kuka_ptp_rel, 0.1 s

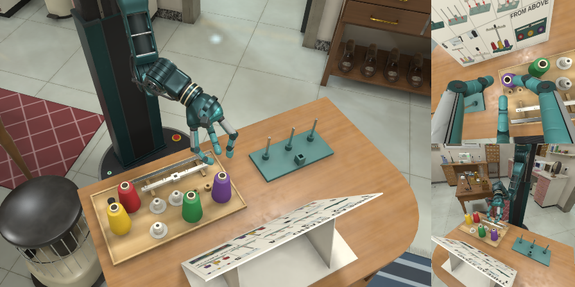R joints 15 20 117 37 -75 135, 599 -52 189, 56 1 -83, -69 -56 -47, 40, tips 0 -28 152, 25 14 153, -25 14 152. Torso joints 673. Camera 1064 -415 950, -50 38 -77, 59 81 1

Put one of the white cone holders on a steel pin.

PTP_REL {A1 2.80, A2 1.40, A3 -1.81, A4 1.04, A5 -3.15, A6 -0.26}
GRIP(40.6)
